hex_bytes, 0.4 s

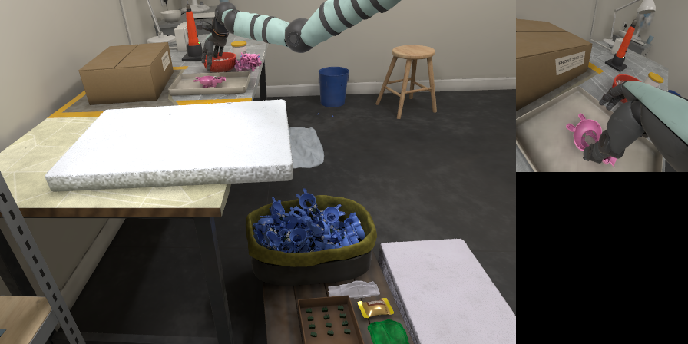R -226 407 1489, -30 95 -7, -23 0 97, 80, tips 15 0 124, 25 94 125, 5 95 125, -11 40 66, -27 37 59. Base. Camera 1218, -4 52 85, 100 7 0

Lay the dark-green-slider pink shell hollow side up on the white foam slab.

7B57E2A717FD7FB81D2A68008008008008008008008008008008008008008008008007FC800
